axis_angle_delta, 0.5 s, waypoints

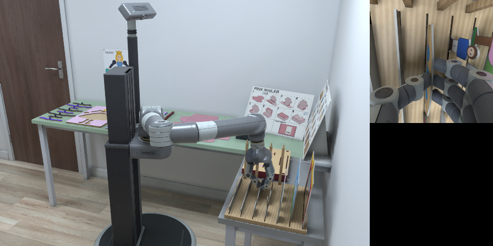R 594 -265 76, 15 -4 -99, 96 -24 16, 0, tips 0 -12 175, 30 9 177, 0 9 177, -30 9 177. Base. Camera 380 -1638 858, -9 93 -35, 100 9 0

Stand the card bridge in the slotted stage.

position: 0.1 0.2 11.1; rotation: -0.40 -0.91 -0.11 0.2; thumb: 0.0 1.8 -0.9; index: 0.0 -0.9 -0.3; middle: 0.0 -0.9 -0.3; ring: 0.0 -0.9 -0.3
base: 0.0 0.0 0.0
